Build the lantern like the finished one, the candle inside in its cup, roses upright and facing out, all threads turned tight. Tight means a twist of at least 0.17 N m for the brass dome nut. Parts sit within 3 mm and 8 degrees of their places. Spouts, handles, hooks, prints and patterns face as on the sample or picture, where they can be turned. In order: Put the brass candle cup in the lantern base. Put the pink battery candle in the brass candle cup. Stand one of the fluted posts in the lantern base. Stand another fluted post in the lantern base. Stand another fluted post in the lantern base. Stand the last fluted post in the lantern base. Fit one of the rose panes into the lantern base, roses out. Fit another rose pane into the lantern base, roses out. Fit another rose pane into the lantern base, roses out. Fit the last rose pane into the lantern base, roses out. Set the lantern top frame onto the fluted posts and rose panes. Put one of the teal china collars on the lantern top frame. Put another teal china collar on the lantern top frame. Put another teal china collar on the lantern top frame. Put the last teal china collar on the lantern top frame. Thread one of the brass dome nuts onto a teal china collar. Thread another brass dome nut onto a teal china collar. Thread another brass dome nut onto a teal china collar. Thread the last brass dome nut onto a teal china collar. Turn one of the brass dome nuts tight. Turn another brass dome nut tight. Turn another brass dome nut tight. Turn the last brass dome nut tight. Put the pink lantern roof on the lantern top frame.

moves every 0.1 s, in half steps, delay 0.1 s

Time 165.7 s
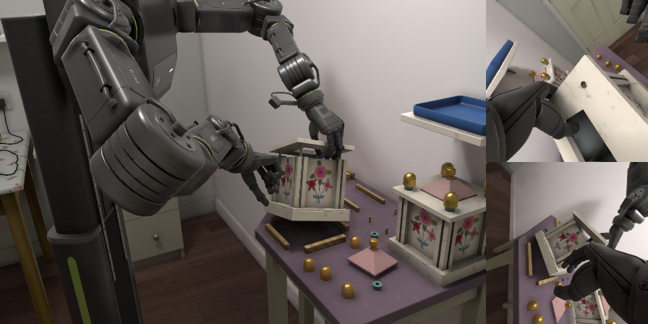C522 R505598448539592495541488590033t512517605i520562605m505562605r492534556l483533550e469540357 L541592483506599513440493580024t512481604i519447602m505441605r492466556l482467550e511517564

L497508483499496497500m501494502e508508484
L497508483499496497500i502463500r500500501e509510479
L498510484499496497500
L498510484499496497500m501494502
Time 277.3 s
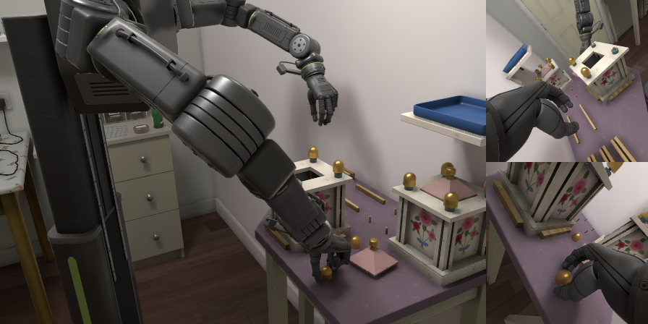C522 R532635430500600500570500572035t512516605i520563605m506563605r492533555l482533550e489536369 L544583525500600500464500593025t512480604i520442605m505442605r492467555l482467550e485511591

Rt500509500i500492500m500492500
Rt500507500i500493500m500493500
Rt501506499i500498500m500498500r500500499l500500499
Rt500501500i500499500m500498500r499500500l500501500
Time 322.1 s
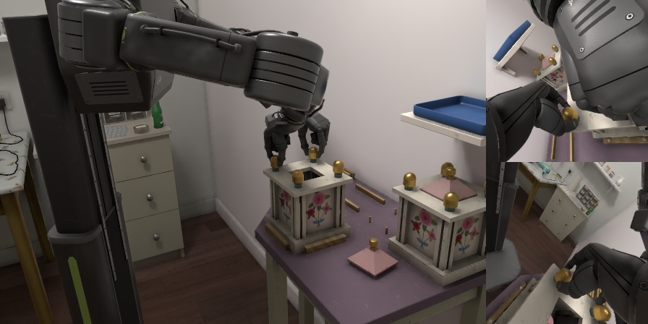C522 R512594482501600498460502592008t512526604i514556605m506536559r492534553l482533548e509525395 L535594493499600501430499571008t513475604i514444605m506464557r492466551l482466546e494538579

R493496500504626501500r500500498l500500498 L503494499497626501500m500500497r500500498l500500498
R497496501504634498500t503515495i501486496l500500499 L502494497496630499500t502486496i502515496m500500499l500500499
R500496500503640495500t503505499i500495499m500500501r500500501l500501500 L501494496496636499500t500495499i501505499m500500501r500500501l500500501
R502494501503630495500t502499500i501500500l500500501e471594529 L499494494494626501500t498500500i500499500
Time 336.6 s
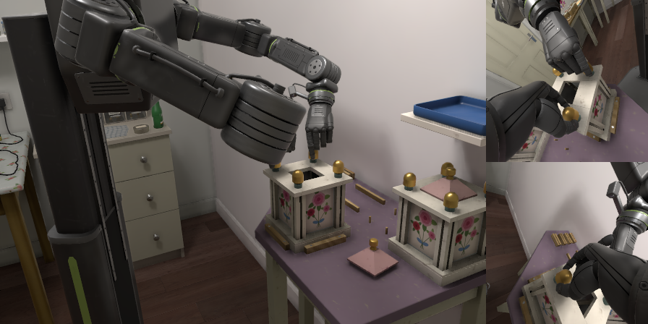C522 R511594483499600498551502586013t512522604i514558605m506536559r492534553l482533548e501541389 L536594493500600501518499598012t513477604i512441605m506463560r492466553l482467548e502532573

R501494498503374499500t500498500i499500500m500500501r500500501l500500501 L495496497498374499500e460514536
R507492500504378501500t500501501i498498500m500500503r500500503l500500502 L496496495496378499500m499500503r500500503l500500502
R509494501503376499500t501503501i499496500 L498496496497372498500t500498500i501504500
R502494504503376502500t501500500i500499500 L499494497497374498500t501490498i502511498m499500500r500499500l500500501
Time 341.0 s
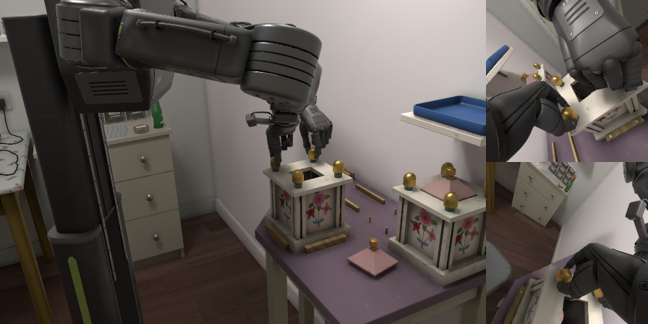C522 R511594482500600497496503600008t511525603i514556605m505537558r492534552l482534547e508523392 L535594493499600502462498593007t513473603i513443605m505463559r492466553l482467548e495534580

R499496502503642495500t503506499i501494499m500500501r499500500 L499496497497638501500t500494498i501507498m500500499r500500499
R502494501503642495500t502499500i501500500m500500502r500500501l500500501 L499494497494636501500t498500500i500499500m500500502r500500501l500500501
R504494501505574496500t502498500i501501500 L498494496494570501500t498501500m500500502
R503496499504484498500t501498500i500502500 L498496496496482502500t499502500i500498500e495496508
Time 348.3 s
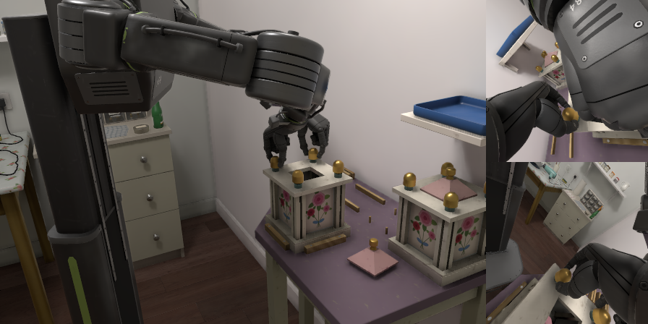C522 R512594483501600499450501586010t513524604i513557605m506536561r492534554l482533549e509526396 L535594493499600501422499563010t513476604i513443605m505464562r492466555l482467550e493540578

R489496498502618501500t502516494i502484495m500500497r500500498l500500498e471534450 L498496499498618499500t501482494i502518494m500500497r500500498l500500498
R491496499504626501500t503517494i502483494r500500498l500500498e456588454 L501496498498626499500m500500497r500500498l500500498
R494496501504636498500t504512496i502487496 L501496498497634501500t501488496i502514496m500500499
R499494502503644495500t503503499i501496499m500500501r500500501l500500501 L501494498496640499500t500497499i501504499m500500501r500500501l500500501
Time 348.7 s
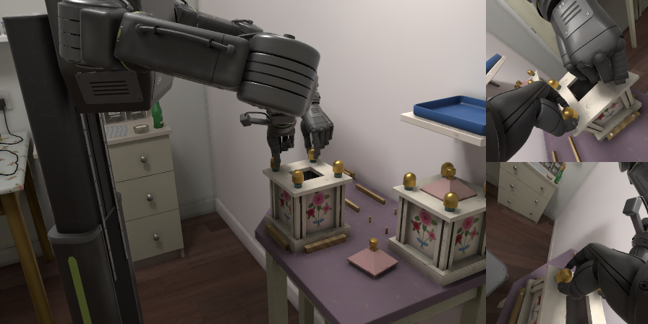C522 R511595482499600497510503599008t509526603i513556605m506537557r492534551l482533547e506529389 L535595493500600502476498597008t514474604i512444605m505464558r492466552l482467547e497532579

R502494501503628495500t502499500i501500500 L499494497494624501500t499501500i500499500m500500502
R502494501505548496500t501498500i500501500 L498496496494546501500t499501500i500499500
R500496500504460498500t501498500i500502500e508466484 L498496496497458501500t499501500i500499500
R498498499501398498500t501499500 L498498499500398500500
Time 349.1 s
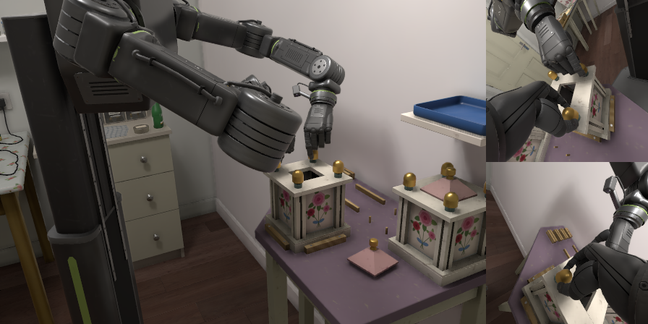C522 R511594483499600499568502573011t510524604i513558605m506537558r492534552l482533547e500545390 L535594493501600501539499592011t514476604i512442605m505464559r492466553l482467548e503533571

R497498498500374500500i499500500 L497498498500374500500
R501496498502370501500t500499500i500499500m500500501 L495496497497372501500i500501500e458512539
R506494499504374501500 L495496497496372499500
R509492501504374501500 L498496496497370498500
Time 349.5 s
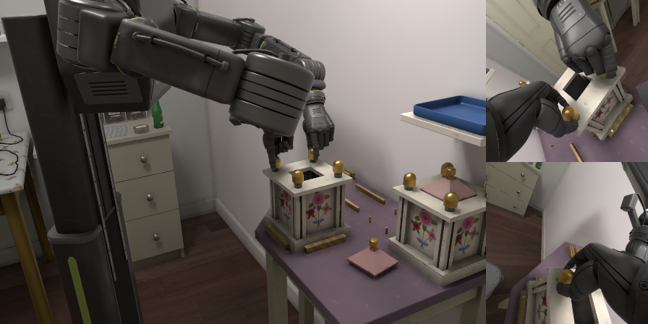C522 R510595482499600497511503599013t511523604i513559605m506537559r492534552l482533548e505529389 L535595493500600503477497597012t513477604i512441605m505464559r492466553l482467548e497532578

R505492503506370502500 L501494496498366496500
R498492503507392504500 L502492497496390495500
R494494501507432504500i500498500 L502494497496432495500
R494496501 Li500502499
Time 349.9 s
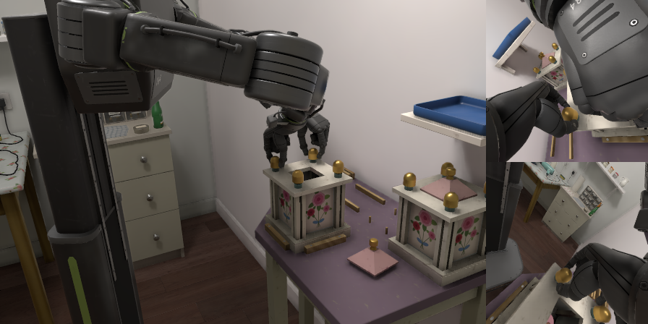C522 R512594482501600498444502583013t511522603i513559605m506537559r492534552l482533548e509527397 L535594493499600501419498559012t513477604i512441605m505464559r492466553l482467548e493541578

Rt500499501i500499500r500500501 L498498499501490498500
Rm500500501l500500501 L498498499t500498499
Ri500501500
Rt501499500r500500501 Li500500501
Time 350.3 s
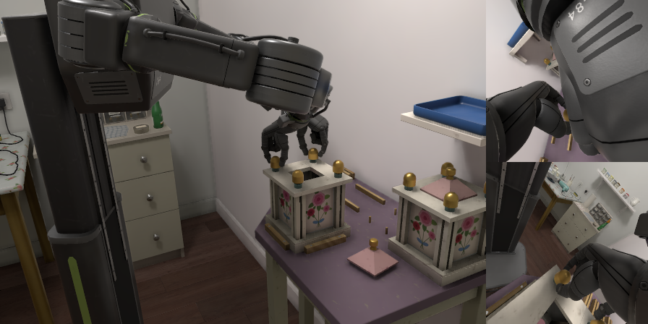C522 R511594483500600500434500575014t511521604i513558605m506537559r492534553l482533548e510528399 L535594493500600500412500547012t513478604i512442604m505464559r492466553l482467548e493543577

R498498499500502500500t502504500i500497500m499500503r499500502l500500502 Lt500502500m500500503r500500503l500501502
R498500499498504499500 L498500499500504500500t500502501i500502501
R498500496498520499500i500496500 L497500498500518500500t500502501i500504500
R498500496499556497500t501506499i500495499m500501500e493482467 L497500498500556500500t500494500i501506499
R499500497499592497500t502514496i502487496m500500498r500500498l501500498 L496500499502592501500t501484496i502515495m500500498r500500498l501499498
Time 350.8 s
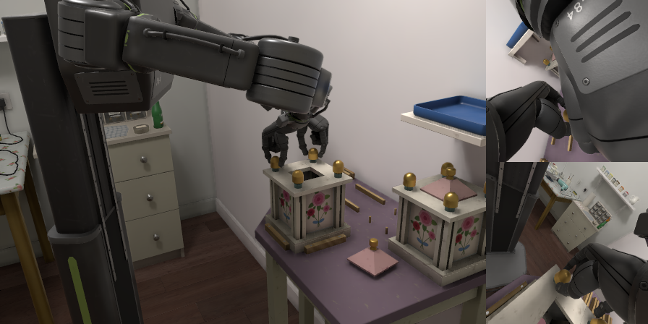C522 R511594483500600499436500577011t512523605i513557605m505536563r491534555l482533550e510528399 L535594493500600500413500550014t513480604i512443605m505464562r492466555l482468550e493543577

R497500498501612498500t503522492i503478492m500500497e489468452 L496500499500614500500t502477492i504522491m500500497
R494498498502616501500t502520493r500500497e475518450 L499498502498616499500i504522491r500500497
R496498499504600501500t502521492i503477491m500500497l501500498 L503496499496600499500i504524491m500500497l501500498
R497498501504580501500r500500498 L501494498496576499500t502481493r500500498
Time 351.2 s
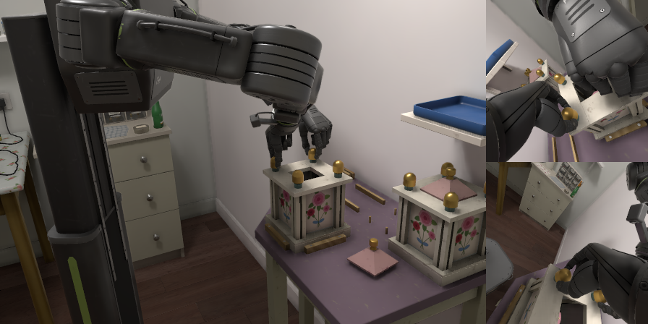C522 R511594482501600497487503599008t512526604i513556605m505537560r491534553l482533548e508525391 L535595493500600502454498589008t513475604i514444605m506464559r492466553l482467548e495535580

R498498499504562498500t503519493i504480493m500500497r500500498l500500498 L499496497497560501500m500500497r500500498l500500498
R497498501503552499500t503518494i503481494r500500498l500500498 L497496498500550500500t503478492i498521491r500500498l500500498
R497498501501550498500t503517494i503482494m500500497r500500498 L498496499500548500500t504483495i496516494m500500497r500500498
R497498501501550498500t503515495i502484495l500500499 L498496499500548500500t505490497i498511496
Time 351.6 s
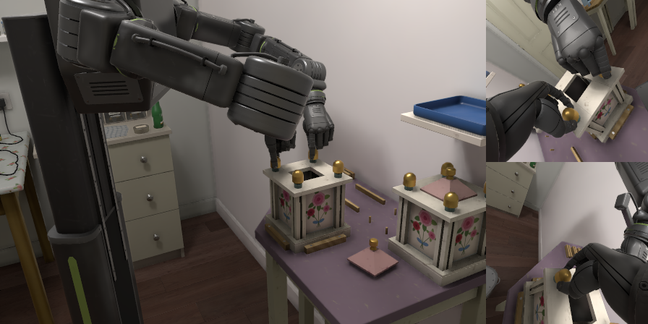C522 R511594482500600499528501596008t511525604i514556605m505537557r492534551l482533546e503534387 L535594493500600500493500600008t511476604i518447605m506464556r492466551l482467546e498532577

R498498499500570500500t501507498i501493498m500500499 L501496498500568500500t501495499i502505499m500500499e531502463
R498498499500596500500t501500500i501500500m500500502r500500501l500500501 L500498500500596500500t497500500i505501500m500500502r500500501l500500501
R498498499501558498500t500499500i500501500m500500502 L498496499498560499500t496500500i504500500m500500502
R497498501501482498500t500499500i500501500 L498496499498484499500t497501500i502500500
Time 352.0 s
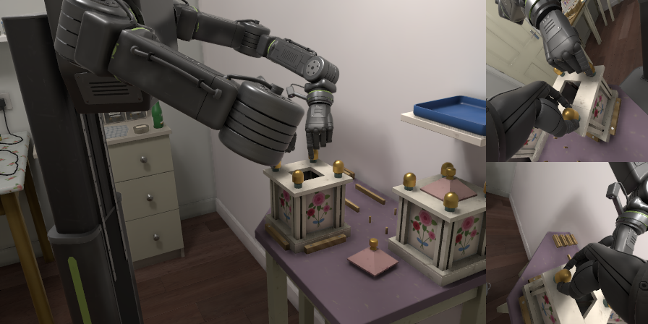C522 R511594482499600499561501579010t511524604i514557605m505537555r492533550l482533545e500543389 L535594493500600501530499596010t514477604i516445606m506464555r492467550l482467545e502533572

R496500499498414499500t501498500i500502500e523430479 L497500501501414498500t499501500i501499500
R496500499500378500500t501498500i500502500 L497500501501378498500
R498496499502370501500 L496498499498370499500i501499500e458498546
R506494499502372501500 L495496497496372499500t500501499
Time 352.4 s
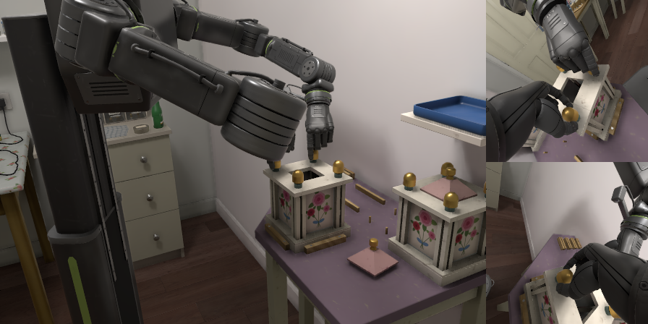C522 R510595483499600498537502593014t511522604i514559605m505537557r492533551l482533546e502537388 L535595493500600502503497600012t511479604i519443606m506464556r492467551l482467546e499532576

R510492499503374499500t502503500i499496500m500500506r500500505l501499504 L496496495496372499500t502498500i494499499m500500506r500500505l500500504
R506494502504370501500 L501496496497366498500t502491499i494506498r500500504
R501492503506398502500t501501500i499499500 L502494497496394495500t503483496i497514496m500499502r500499501l500500501
R496494502505476503500t501506499i501492498m500501500r500501500l500501500 L502494497498474496500t503478492i502522492m500500497r500500497l501500498
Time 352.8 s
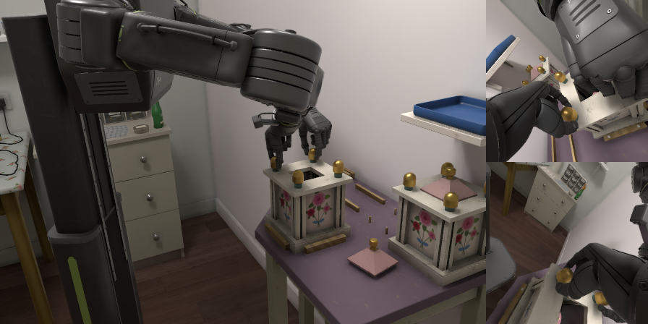C522 R512595482501600497466503594012t513523604i513559606m505536561r492533554l482532549e508526394 L534595493498600502435497576011t512476604i515442605m506464561r492467554l482467549e494537579

R497498501502556501500t501514496i502484495m500500497r500500498l500500498 L500496500499556497500t502482493i502520493m500500497
R496498499500604500500t502522492i503478492e486482455 L500496500498604499500t501481493m500500497r500500498l501500498
R493498500503620499500m500500497r500500498l501500498e467538448 L502494501498622499500t500481493i501519493m500500497r500500498l500500498
R493496500504628501500t503521492i503478492m500500497r500500498l501501498 L504494501498628499500r500500498
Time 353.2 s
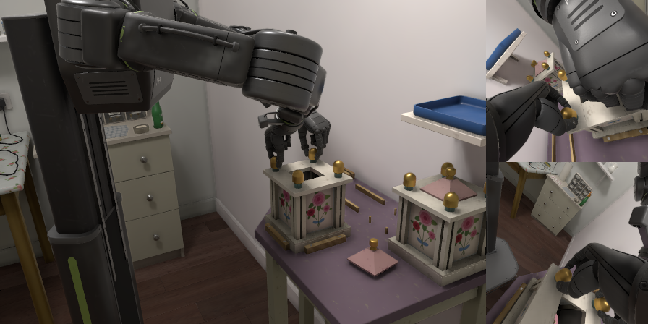C522 R512595482501600497473503596008t512526604i513556605m505537560r492533554l482532548e508525393 L534595493499600502442498581006t514473603i513444605m506464558r492467552l483467547e494536579

R497496501506638499500t503516495i502483495m500500498l501500499 L506494499496634499500t500486495i502516495
R502496501505644496500t503505499i501494499m500500501r500500501l500499500 L504492498494640501500t500495499i501505499m500500501r500500501
R502494501503632495500t503499500i500501500l500500501e470594528 L502492497493630500500t499500500i501500500l500500501
R503496499505556496500t502498500l500500501 L501492496493554500500t499501500i501499500
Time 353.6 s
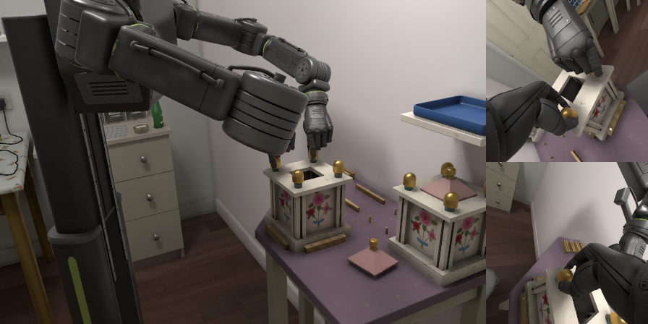C522 R511595482499600498546503589008t510526604i513557605m505537558r492533552l483533547e501540388 L535595494500600503512497599007t515473604i512443605m506464556r492467550l482467545e500532575

R500496500504468498500t502498500i500502500m500500501l500500501e512464489 L501494496496466499500t498501500i500498500
R498498499501402498500 L499496497498402499500t498501499i500498500
R496498499500376500500i500501500 L499498497500376500500
R499496497502370501500i500499500 L497496498497372501500i500499500e456512541
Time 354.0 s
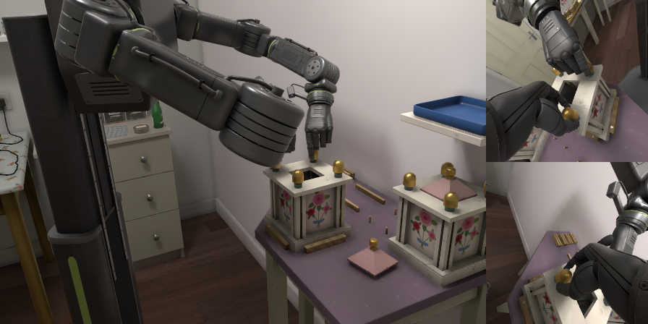C522 R511595483499600499549502587012t512523604i513559605m505537559r492533553l482532548e501540388 L535595493501600502516498599011t515476604i513441605m506464557r492467551l482467546e501532574

R506494499503374499500t500499501i499500500m500500503r500500502l500500501 L495496497496372499500t499501500m500500503r500500502l500500502
R509492501503374499500t500501501i499496500l500500502 L498496496497370498500t499499501i500503500m500500506r499500504l500500504
R505492503504370501500t501499500i500499500 L501496496498366496500
R498494503505418503500t501506498i501493498m500501500r500501500l500501500 L502494497496416495500t500501500i499500500
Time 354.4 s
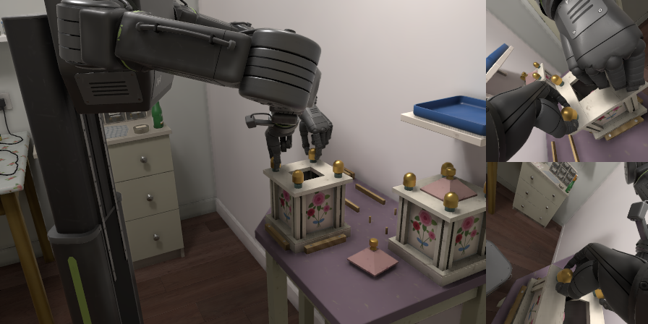C522 R511595482501600497478503598013t512523605i512559605m505536562r492533555l482532549e508525392 L534595493498600502446497584012t513477604i513440605m506464560r492467553l482467548e494536580

R496496502505502503500t501514496i502485496m500500498r500500498l501501498 L501496498498500496500t501493498i501509498m500500499r500499500l500500499
R497498498503574499500t502522492i503478492m500500497 L498498499498574499500t501482494i502519494m500500497r500500498l501500498
R494498498500608500500t502522492r500500497l501500498e485488454 L498498499500608500500t502477492i503522492
R491496499503618499500t503522492i504479492m500500497l500500498e466546449 L500496500498618499500t502480492m500500497r500500498l501500498
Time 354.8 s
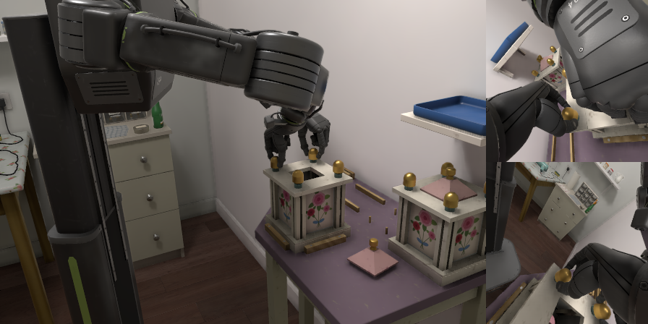C522 R512595482501600498463502593009t512525604i513557605m505537560r492534554l483533548e509525394 L535595493499600501433498574008t513474603i513443605m506464561r491466554l482467549e493538579

R493496500504628501500t503521492r500500498l500500498e454594458 L503496499498626499500t502481493i504522492m500500497r500500498l500500498
R497496501504638498500t504514496i502486496m500500499l500500499 L502496497498634499500t501487496i502515496m500500499l500500499
R500494500505644496500t504503499i499496499m500500501r500500501l500500501 L501494496496640499500t499497499i501503499m500500501r500500501l500500501
R502494501505620496500t504498500i498501500m500500502e475582527 L498494496494616501500t498501500i500499500m500500502
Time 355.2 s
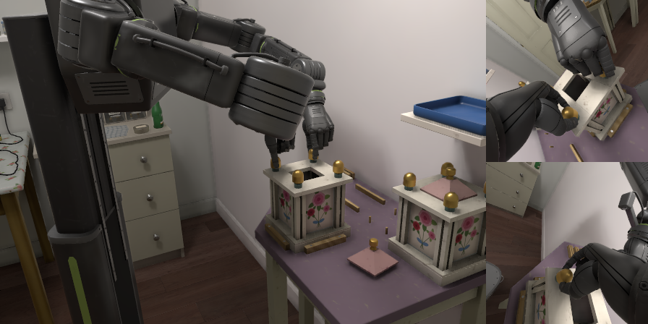C522 R511595482498600497531503595007t507527603i515556605m505537558r492534551l482533546e503535388 L535595493500600503497497600007t514473604i512443605m506464558r492467552l482467547e499532577

R502494501505538496500t504498500i499501500 L498496496494536501500t498501500i500498500
R500498500502452497500t502498500i499502500e516450487 L498496496499452502500
R497500498499394497500i499502500 L498498499502394501500t499499499
R497498498500372500500i499500500 L496498499500374500500t499499499i500501500
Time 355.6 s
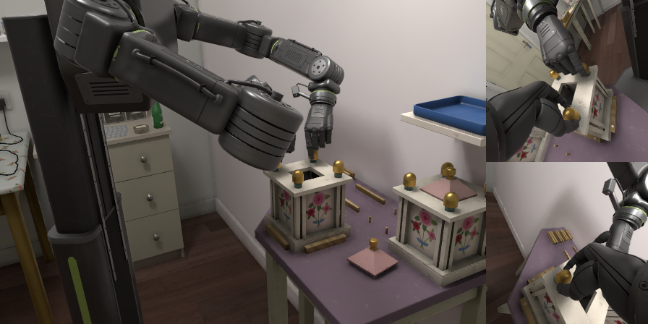C522 R511595483499600499561501579012t511523604i513558605m505537559r492534553l482533548e501542389 L535594493500600501529499596011t514477604i512441605m506464559r492467553l482467548e502533572

R501494498502372501500t500498500 L494498498498374499500e458512539
R507492500504378501500t501499501i500501500m500500503r500500503l500500503e536420536 L493496496497378498500t500501501i501499501m499500503r500500502l500500502
R509492501504378501500i501500500 L496496495497374498500t501492499i501508499m499500502r500500501l500500501
R503494502504372501500t501507499i501493499m500500501r500500501l500500501 L501494496498368496500t502484495i503517495m500500499r500499498l500500499
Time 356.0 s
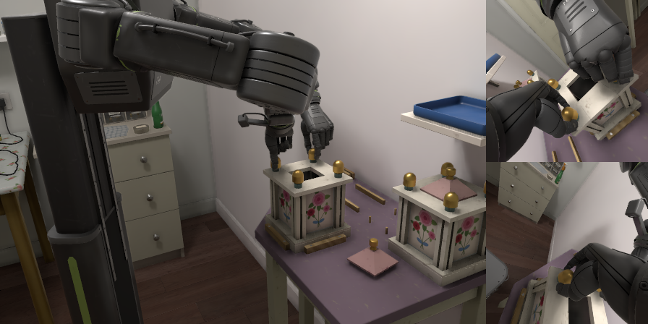C522 R511595482500600497493503600014t512522604i513559605m505537560r492534553l482533548e508524391 L535595493499600502460497591012t513476604i513440605m506464560r492467554l482467549e495534579

R498492503505426503500t502515496i502484496m500500498r500500498l500500498 L502494497498424496500t502479492i503523492m500500497r500500497
R494494501504512501500t503522492i503477492m500500497e501488496 L501496498498510496500l501500498
R496496499503580499500i503479493m500500497r500500497l501500498 L498496499498580499500t503479492m500500497r500500498l501499498
R492496497500610500500t502521492i503480493m500500497l501501498e485488454 L500496500498610499500r500500498
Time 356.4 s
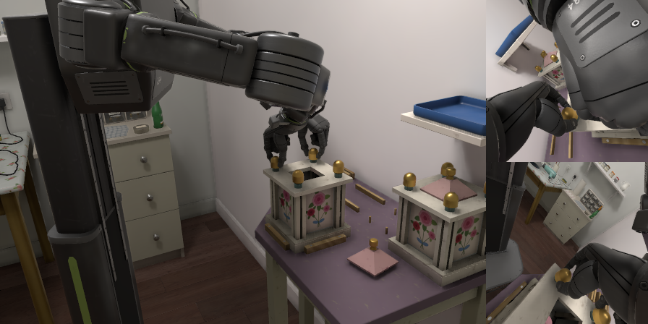C522 R512595483500600499451501587009t513525604i513556605m505537560r492534553l482533548e509526396 L535595493499600501424499565007t513474604i513444605m505464559r492466552l482467547e493540578

R491496499503618502500r500500498e466552449 L502496501498620499500t502479492m500500497r500500498l500500498
R493496500504628501500i502479492m500500497r500500498l500500498e453600455 L503496499498628499500
R497496501504638498500t504512496i500487496m500500499r500500499l500500499 L502494497497636498500t500488496i502513496l500500499
R502494501503646495500t504502500i500498500m500500501r500500501l500500501 L501494496496642499500t499498500i501502500m500500501r500500501l500500501
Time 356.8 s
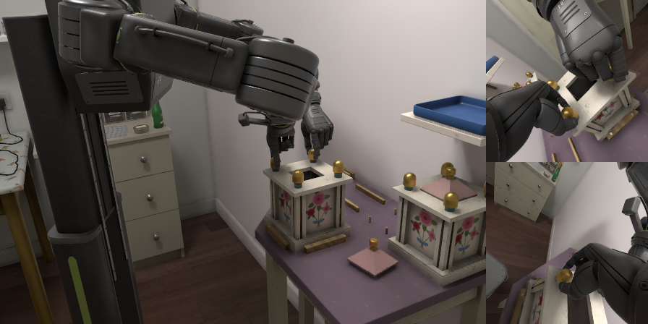C522 R511595482499600497513503599007t507527603i515556605m505537557r492534551l483534546e505530389 L535595493499600502479497598007t515473604i512443605m505464555r492466550l482467545e497532578

R502494501504616493500t504498500i501501500 L498492496494610501500t498501500i500499500
R502494501505530496500t503498500i501501500 L498494496494528501500t498502500i500499500
R500496500504446498500t502499500i500501500e512454482 L498496496497444501500i500498500m500500501
R498498499501390498500t501500500i500501500 L498498499500390500500t498501499
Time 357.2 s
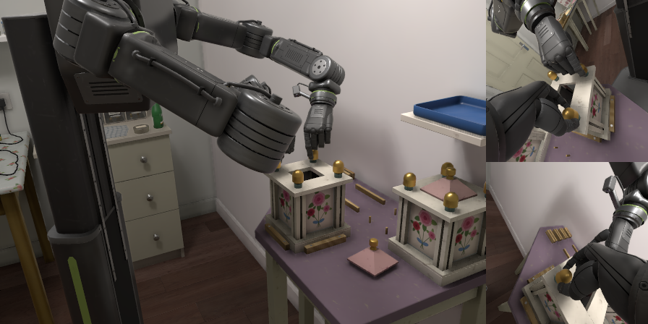C522 R511594483499600499568502573011t510524603i514558605m505537557r492534552l482534547e500545390 L535594493501600500538499593011t515476604i512442605m505464556r492466551l482467546e503533571

R497496498502372501500i500499500 L496498499500372500500i500499500
R501494498503372499500i500499500 L495496497497372501500i500502500e459514537
R507492500504376501500 L495496497496374499500t499503501i500501500m500500502r500500501l501500501
R509494501504374501500 L498496496497370498500
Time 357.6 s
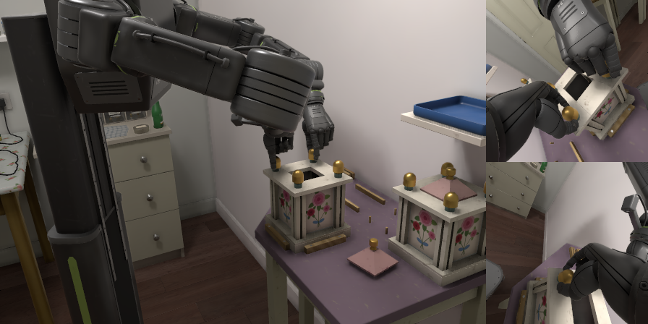C522 R510595482499600497508503600011t511524603i514558605m505537557r492534552l482534547e506528389 L535595493500600503474497596012t513477603i512440605m505464557r492466551l482466546e497532579

R503494502504370501500 L502494497498368496500r500500501
R496492502505400503500 L502494497496398495500r500500501l500500501
R494492501505442503500i500498499 L502494497498438496500
R494496501503476502500i500497499 L501496498499474497500m500500502r500500501l500500501
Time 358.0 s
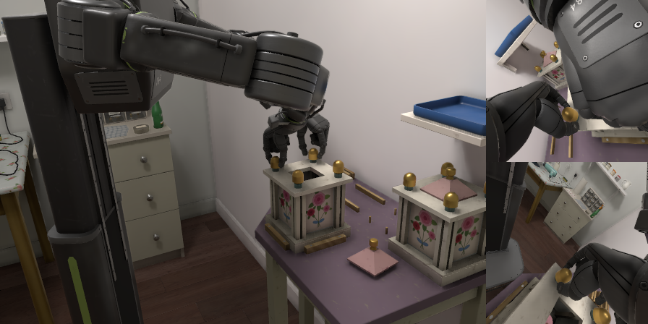C522 R512594482501600498443502582012t511523603i514559605m505537557r492534552l482534547e509527397 L535594493499600501418499557015t513480604i512441605m505464559r492466552l482467547e493541578

R496498499i500499500 L498498499t500501500r500500502l500500501
Li500499500m500500502l500500501
Lm500500502l500500501
Rt502498501i498498500m500500505r499500504l500499503 L498500499500502500500t500495500i500504500m500499502r500500501l500501502
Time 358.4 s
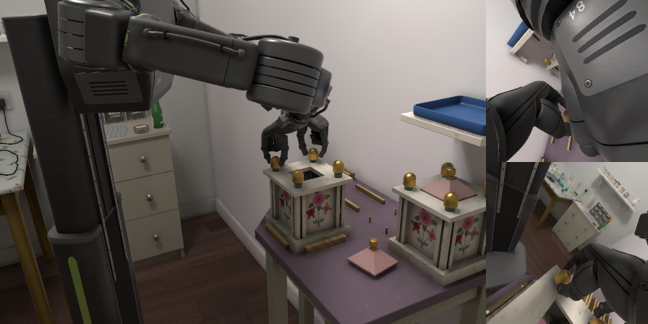C522 R511594483500600500434500575012t511522604i514557605m505537557r492534552l482534547e510528399 L535594493500600500412500547016t513481604i513440605m505464561r492467554l482467549e493543577

R498500499500504500500i498497500 L497500501500504500500
R498500499500526500500 L497500501500526500500
R498502499498564499500t501508499i501494499m500500501r500501500 L496500499500564500500t500497499
R499502497498598499500t501516496i502487496m500500497r500500498l500500498e494458458 L496502499502598501500t501488497i502512497m500500498r500499499l501499498
